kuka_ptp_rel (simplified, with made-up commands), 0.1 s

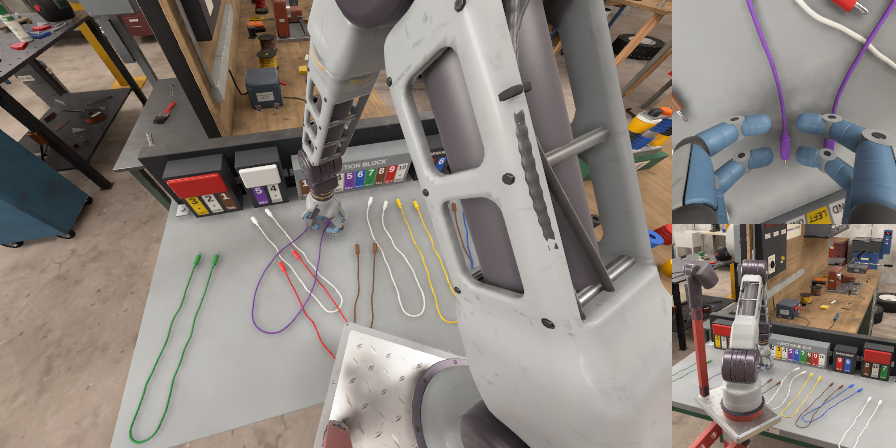R joints -44 43 113 -2 24 -40, 612 351 19, 2 -1 -100, 8 100 0, 22, tips 18 -19 131, 18 19 131, -18 19 131, -18 -19 131. Torso joints 484. Base. Head 16 55. Camera 242 210 594, 55 16 -82, 28 -96 0

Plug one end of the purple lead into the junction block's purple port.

PTP_REL {A1 0.00, A2 0.64, A3 -0.26, A4 -0.04, A5 -0.37, A6 0.05}
GRIP(22.5)
